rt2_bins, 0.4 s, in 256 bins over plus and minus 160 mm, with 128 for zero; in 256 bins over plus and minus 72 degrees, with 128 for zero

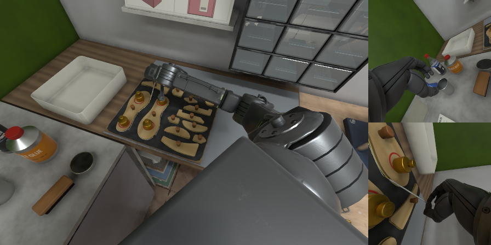R 629 -322 90, 39 -48 -78, 88 45 16, 0, tips 14 33 91, 16 44 92, 6 37 59, -8 34 53, -18 33 48. L 399 339 283, 33 -9 -94, -91 24 -34, 30, tips 13 -18 105, 20 -61 106, 6 -61 106, -8 -34 55, -18 -33 50. Base. Head -40 56. Camera 106 -45 601, 43 -36 -83, -64 -77 0

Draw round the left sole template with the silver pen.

0 167 125 129 123 139 150 255 128 128 128 128 128 128 128 128 128 128 128 128 128 128 128 128 128 128 128 128 128 159 128 128 128 128 128 128 128 128 128 128 128 128 128 128 128 128 128 128 128 128
